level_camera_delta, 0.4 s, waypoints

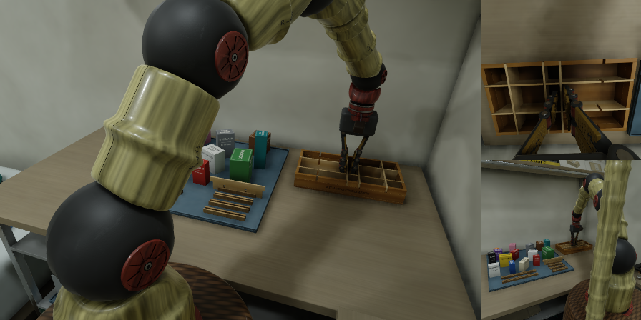R 324 468 795, -1 100 0, -96 -1 27, 13. Base. Camera 515, 1 49 87, 100 -1 0

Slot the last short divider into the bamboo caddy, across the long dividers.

R500493500500500500500 B500500500
